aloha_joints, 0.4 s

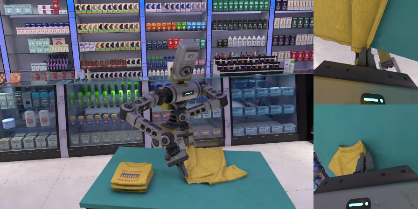R joints 60 80 -84 99 -101 39 -107, 467 -409 26, 47 15 -87, -66 -59 -46, 4. L joints 84 -22 -109 96 -97 84 -108, 213 -119 27, 9 17 -98, -74 -65 -18, 3. Torso joints 406. Base. Camera 1229 -1220 679, -75 62 -24, 64 76 -3
[1.472, -0.384, -1.910, 1.681, -1.688, 1.475, -1.882, 0.03, 1.051, 1.403, -1.458, 1.730, -1.769, 0.673, -1.869, 0.03, 0.406, 0.000, 0.000, 0.000]

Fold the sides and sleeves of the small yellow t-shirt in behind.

[1.426, -0.384, -1.899, 1.669, -1.725, 1.502, -1.884, 0.01, 1.044, 1.410, -1.463, 1.729, -1.770, 0.662, -1.874, 0.01, 0.407, 0.000, 0.000, 0.000]
